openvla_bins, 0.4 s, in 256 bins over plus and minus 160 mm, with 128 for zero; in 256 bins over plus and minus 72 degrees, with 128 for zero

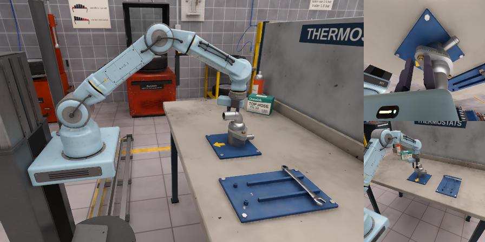R 224 -13 895, 0 92 40, 91 17 -38, 22. Base. Camera 440, 0 -92 -39

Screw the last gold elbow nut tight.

119 78 104 128 129 126 80 128 128 128
